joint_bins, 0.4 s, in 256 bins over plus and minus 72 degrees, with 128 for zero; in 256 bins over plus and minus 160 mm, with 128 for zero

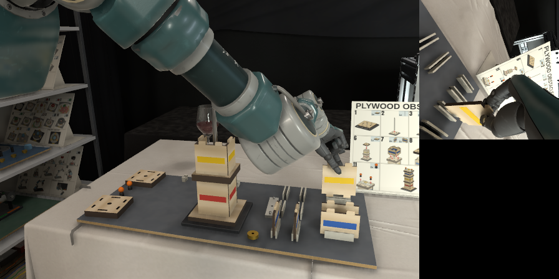R joints 34 30 -20 59 5 -52 0, 661 -432 143, -3 -50 -87, 100 0 -3, 1, tips 15 38 124, 24 53 126, 7 55 125, -10 43 56, -22 42 50. Torso joints 811. Base. Camera -257 -406 498, 90 33 -29, 33 -94 -5

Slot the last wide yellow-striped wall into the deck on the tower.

130 121 126 149 119 105 136 0 128 128 128 128 128 128 128 128 128 128 128 128 128 128 128 128 128 128 128
